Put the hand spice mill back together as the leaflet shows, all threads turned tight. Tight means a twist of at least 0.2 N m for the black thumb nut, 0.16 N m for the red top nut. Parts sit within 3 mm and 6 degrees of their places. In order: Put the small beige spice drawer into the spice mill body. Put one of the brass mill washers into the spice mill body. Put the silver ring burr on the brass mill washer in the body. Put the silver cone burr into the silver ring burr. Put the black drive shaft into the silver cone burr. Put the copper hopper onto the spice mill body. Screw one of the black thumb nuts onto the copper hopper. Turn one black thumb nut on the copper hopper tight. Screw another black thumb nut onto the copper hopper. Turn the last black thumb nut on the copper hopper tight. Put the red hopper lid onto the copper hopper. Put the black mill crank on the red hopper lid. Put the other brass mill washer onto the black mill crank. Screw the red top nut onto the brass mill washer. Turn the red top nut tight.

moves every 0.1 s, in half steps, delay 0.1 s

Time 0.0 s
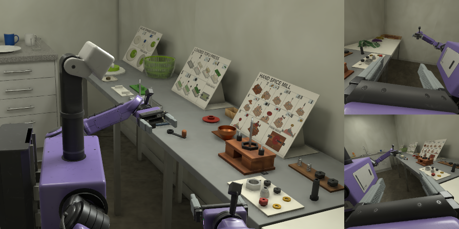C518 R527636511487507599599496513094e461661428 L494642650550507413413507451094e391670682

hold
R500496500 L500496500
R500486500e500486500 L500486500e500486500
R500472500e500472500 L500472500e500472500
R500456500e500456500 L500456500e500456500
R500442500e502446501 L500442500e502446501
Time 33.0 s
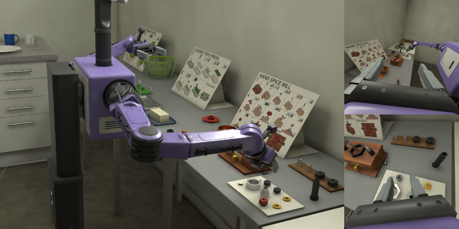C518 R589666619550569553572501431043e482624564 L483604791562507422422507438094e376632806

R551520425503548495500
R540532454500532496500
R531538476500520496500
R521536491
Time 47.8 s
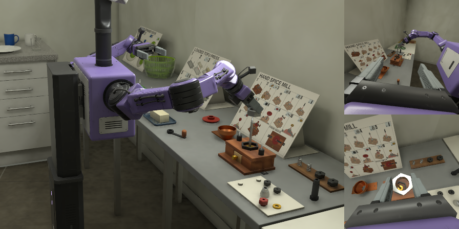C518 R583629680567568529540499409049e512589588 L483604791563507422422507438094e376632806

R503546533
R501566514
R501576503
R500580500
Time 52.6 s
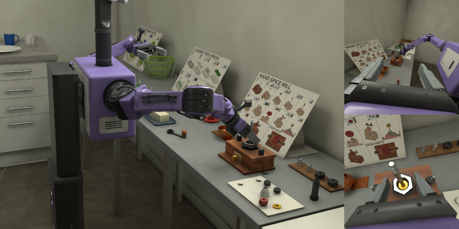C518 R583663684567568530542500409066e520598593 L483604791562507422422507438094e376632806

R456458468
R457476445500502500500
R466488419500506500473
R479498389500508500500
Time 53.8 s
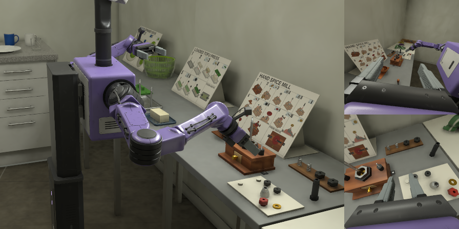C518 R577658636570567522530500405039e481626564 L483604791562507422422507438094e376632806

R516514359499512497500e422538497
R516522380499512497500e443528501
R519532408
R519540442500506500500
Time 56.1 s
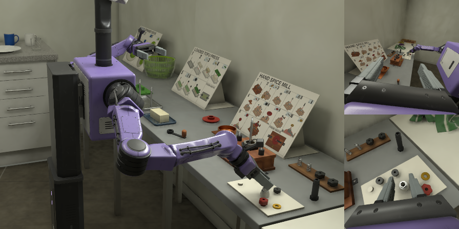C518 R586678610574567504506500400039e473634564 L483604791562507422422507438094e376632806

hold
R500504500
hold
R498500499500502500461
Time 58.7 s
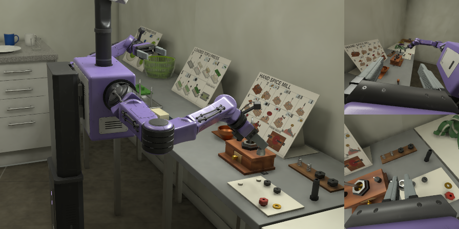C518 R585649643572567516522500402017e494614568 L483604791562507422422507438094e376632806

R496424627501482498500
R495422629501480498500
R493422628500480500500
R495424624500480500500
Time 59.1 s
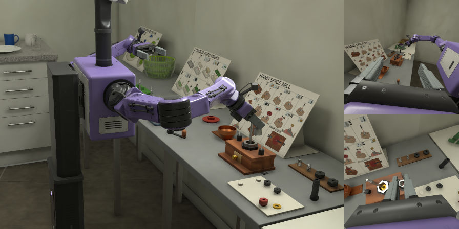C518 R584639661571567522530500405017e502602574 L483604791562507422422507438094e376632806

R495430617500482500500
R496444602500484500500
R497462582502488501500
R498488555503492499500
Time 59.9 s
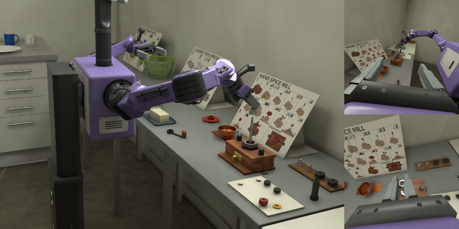C518 R583630685567567531542500409017e513586590 L483604791562507422422507438094e376632806

hold
hold
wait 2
R501506498
R501514498
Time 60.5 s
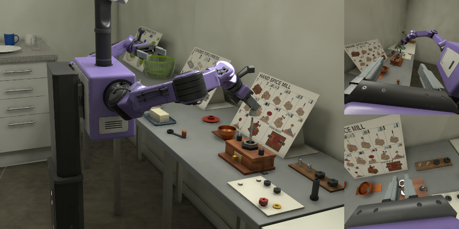C518 R583631685567567532542500409017e513587590 L483604791562507422422507438094e376632806

R499528497
R498538499
R498544499
R500552500
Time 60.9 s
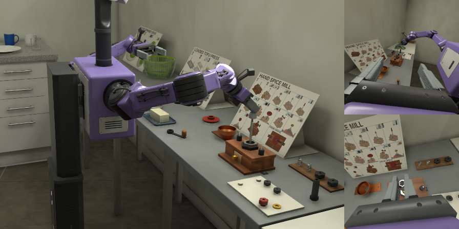C518 R583635685567567532542500409017e514588590 L483604791562507422422507438094e376632806

R500566500
R500580500
R500594500
R500594500
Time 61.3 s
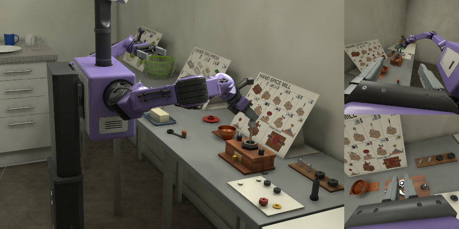C518 R583644685567567532542500409017e516590591 L483604791562507422422507438094e376632806

R498582499
R498566499
R498550499
R498540499
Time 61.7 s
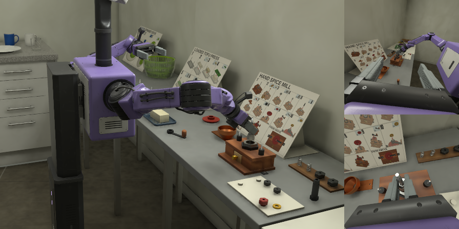C518 R583657685567567531542500409017e518594592 L483604791562507422422507438094e376632806

R498530499
R500520500
R500512500
hold
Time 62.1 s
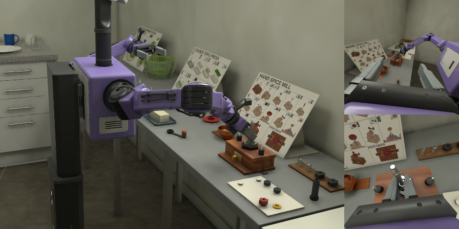C518 R583663685567567532542500409017e519596593 L483604791562507422422507438094e376632806

hold
hold
R500500500500500500516
hold
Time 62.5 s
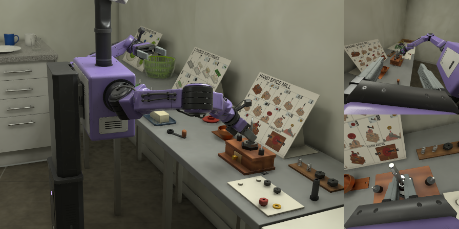C518 R583664685567567532542500409018e520597593 L483604791562507422422507438094e376632806

hold
hold
R498498499
R498488499
R498476499
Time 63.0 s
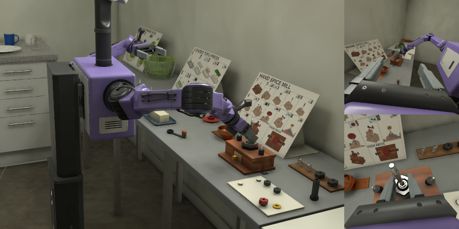C518 R583664685567567532542500409033e520597593 L483604791562507422422507438094e376632806

R491458495
R482448491
R469454481
R463468471500502500500
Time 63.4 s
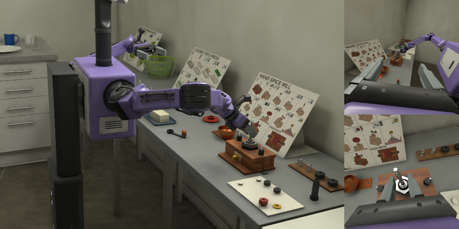C518 R582657684567567532542500409033e518595592 L483604791562507422422507438094e376632806

R473484456500506500500
R492492439500512500511
R523496415500522500500
R546498396501528498500
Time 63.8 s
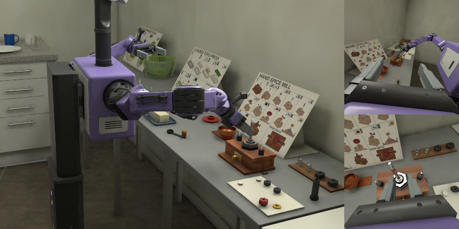C518 R578654677569567529539500408033e513596585 L483604791562507422422507438094e376632806

R568496380499534497500
R578496374499536497500
R586496371499538497500
R588496372499540497500
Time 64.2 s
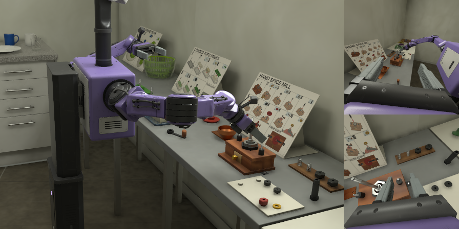C518 R588654659573566517522500403044e507600579 L483604791562507422422507438094e376632806

R590496373499540497500
R592494374499540497500
R592494374499540497500
R592494374500540496500
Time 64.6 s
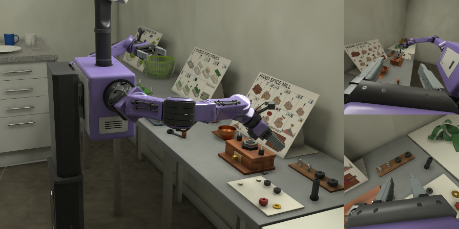C518 R604653636576565499499500400044e506602577 L483604791562507422422507438094e376632806

R589494375500538496500
R586496380500536496500
R578506396499530497500
R566518417499526497500
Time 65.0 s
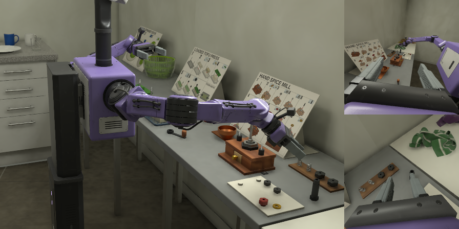C518 R616653620576564486481501402044e507601579 L483604791563507422422507438094e376632806

R551530446
R537536468498510499500
R522532484
R513524493
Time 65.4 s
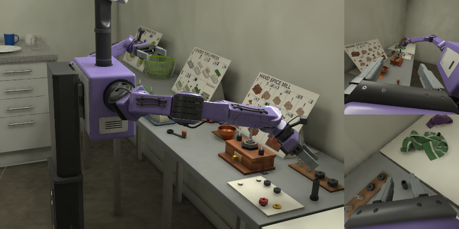C518 R625657610574563478472500404044e512601583 L483604791563507422422507438094e376632806

hold
R503506499
hold
hold
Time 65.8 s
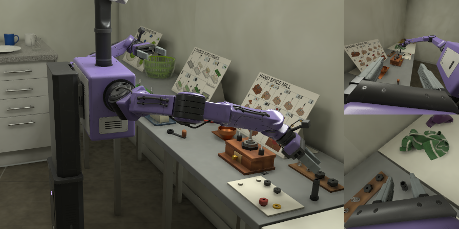C518 R626659610574563478472500404044e513601584 L483604791562507422422507438094e376632806

hold
R506510501500502500500
R512520499500504500500
R516536499500506500500
R517548498
R513552498500504500500
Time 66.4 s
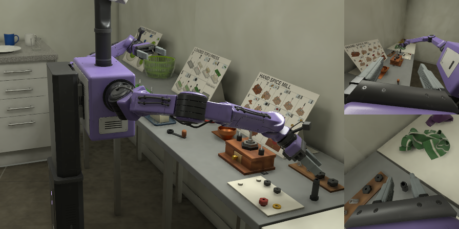C518 R627662610574563477470500405044e515601586 L483604791562507422422507438094e376632806

R506548497
R503538499
R500526500
hold
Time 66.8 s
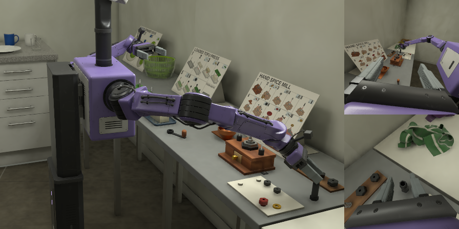C518 R629670609574563475468500405044e518603589 L483604791562507422422507438094e376632806

hold
R500502500
R500500500500500500460
R500500500500500500460
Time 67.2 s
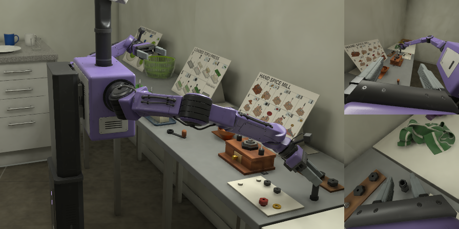C518 R629671609573563475468500405044e518604589 L483604791562507422422507438094e376632806

R500500500500500500465
hold
hold
hold
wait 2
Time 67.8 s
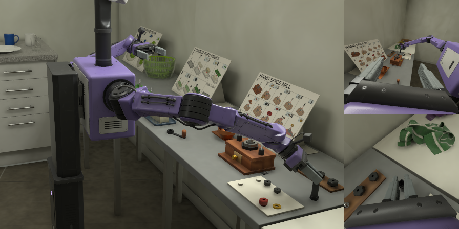C518 R629671609574563475468500405017e519604590 L483604791562507422422507438094e376632806

R500490500
R499478502
R495456509500498500500
R487440520500494500500e481486481
R473432542500488500500e474488473
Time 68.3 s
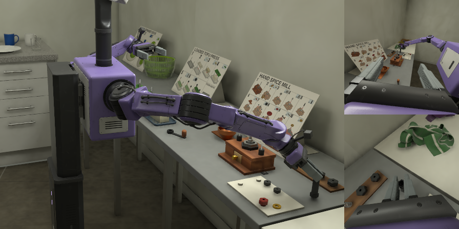C518 R628668610574563476469500405017e518603589 L483604791562507422422507438094e376632806

R460432567500480500500e472486472
R449430588500474500500e470486471
R443428603501470498500
R437426611500468500500
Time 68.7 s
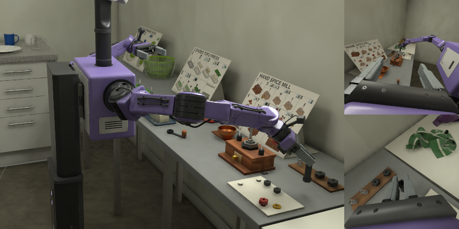C518 R622657620576563483479500402017e514601585 L483604791562507422422507438094e376632806

R435426615500468500500
R433426614500468500500
R433426614500468500500
R433426614500466500500
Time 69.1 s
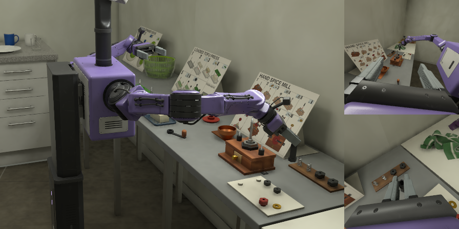C518 R612645637578563496496500400017e510598582 L483604791562507422422507438094e376632806

R432426616500466500500
R432426616500466500500
R432426616500466500500
R430426615500466500500
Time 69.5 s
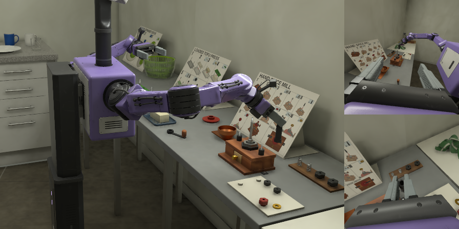C518 R602634655577563510513500401017e509595582 L483604791562507422422507438094e376632806

R431428613500468500500
R433428609500468500500
R437434602500470500500
R446446589502474501500
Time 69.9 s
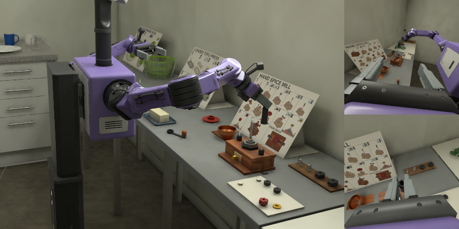C518 R591622673574563523530499405017e510589585 L483604791562507422422507438094e376632806

R455464571502478501500
R470492548
R482514529500490500500
R493524514
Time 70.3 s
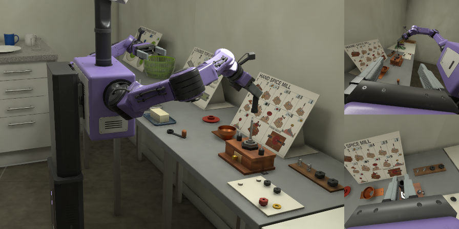C518 R584617684571563532541500409017e511584589 L483604791562507422422507438094e376632806

R497522505
hold
hold
hold
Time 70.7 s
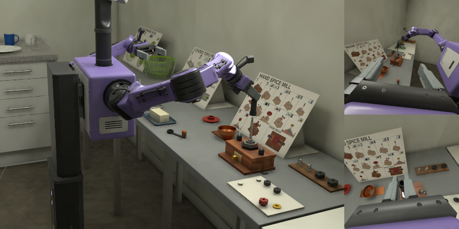C518 R583621685571563533542500409017e512585590 L483604791562507422422507438094e376632806

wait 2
R498508499
R498516499
R498530499
R499540497
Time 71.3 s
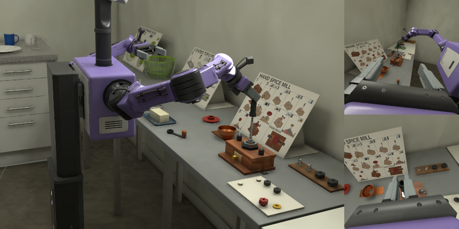C518 R583622685571563533542500409017e512585589 L483604791562507422422507438094e376632806

R499550497
R500558500
R500572500
R500584500
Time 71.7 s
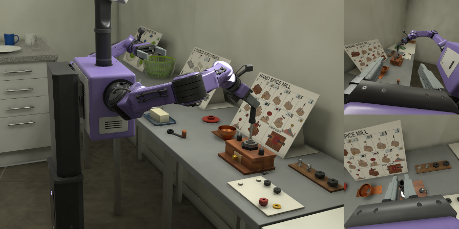C518 R583630685571563533542500409017e513587589 L483604791562507422422507438094e376632806

R498582499
R498570499
R498556499
R498544499
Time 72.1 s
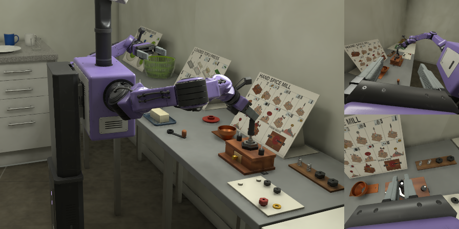C518 R583642685571563533542500409017e515591590 L483604791562507422422507438094e376632806

R500534500
R500524500
R500514500
hold
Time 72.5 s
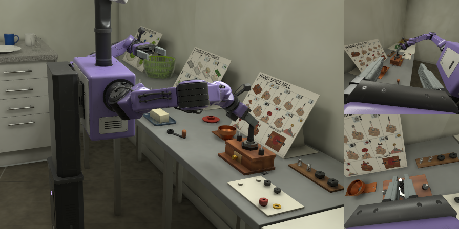C518 R583648685571563533542500409017e516593590 L483604791562507422422507438094e376632806

hold
hold
R500500500500500500517
hold
hold
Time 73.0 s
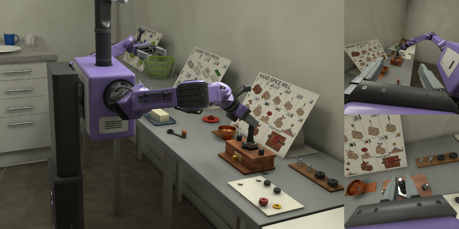C518 R583648685571563533542500409034e516593590 L483604791562507422422507438094e376632806

hold
R498498499
R498490499
R499476502
R502456508
R506442519500498500500
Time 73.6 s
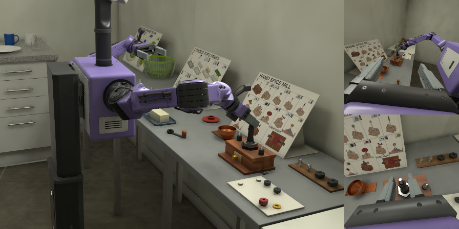C518 R583647685570563533542500409034e516593590 L483604791562507422422507438094e376632806

R513444543500496500500
R520456569500494500500
R518476593499490502500
R509494611499488502540
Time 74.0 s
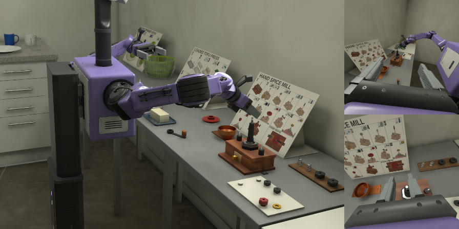C518 R585639690570563534544500410034e517588594 L483604790562507422422507438094e376632806

R485516621499486502540
R465532626500484500540
R445548625500484500521
R435556622500484500500
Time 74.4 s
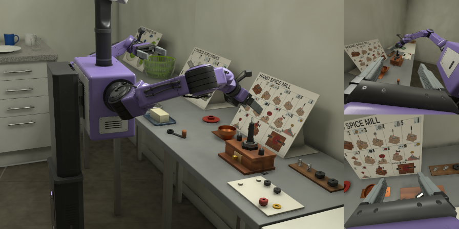C518 R584639707567564538549500413083e523585608 L483604791563507422422507438094e376632806

R428562618500484500500
R424564614502484501500
R423566611502484501500
R424568605502484501500
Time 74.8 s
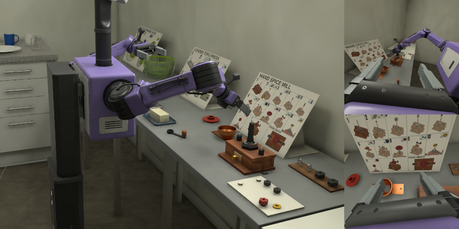C518 R574648726564564543557499418094e528586624 L483604791562507422422507438094e376632806

R440568593500486500500
R455566576500490500500
R478560554500494500500
R493552535
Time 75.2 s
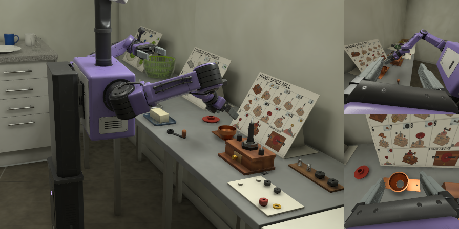C518 R564659742560564548563500422094e530591638 L483604791562507422422507438094e376632806

R502540517
R505528507500498500500
hold
hold
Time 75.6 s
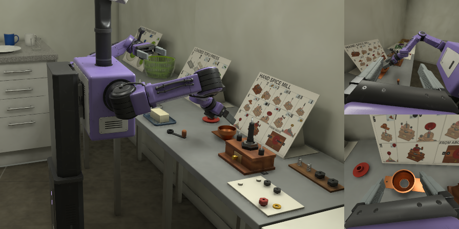C518 R563666746559564549564500423094e531596643 L483604791562507422422507438094e376632806

hold
hold
R505504503
R511512508
R518524517
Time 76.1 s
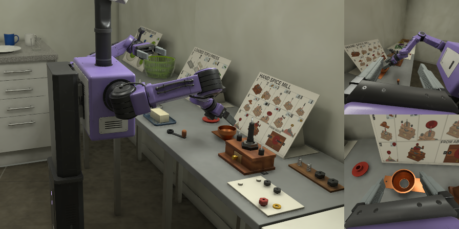C518 R564667747559564549564500423094e531596643 L483604791562507422422507438094e376632806

R525536520500498500500
R524542519
R518544514
R508542506
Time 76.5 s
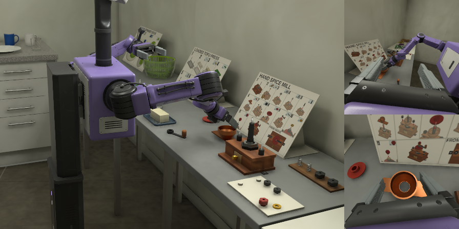C518 R567673750558565549565500424094e532600646 L483604791562507422422507438094e376632806

R502538501
R500528500
R500520500
hold
